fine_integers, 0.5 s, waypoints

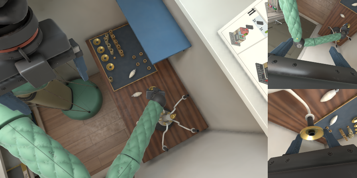R 782 -189 240, 9 48 -87, -99 15 -1, 65. L 463 -316 933, -6 -28 -96, 83 51 -20, 110. Base. Camera 601 -400 1215, 5 24 -97, 99 -11 2
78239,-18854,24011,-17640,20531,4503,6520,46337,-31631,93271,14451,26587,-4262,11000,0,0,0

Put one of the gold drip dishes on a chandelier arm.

78263,-18972,19243,-17637,20536,4520,6008,46403,-31647,93248,14455,26598,-4248,11000,0,-12,0
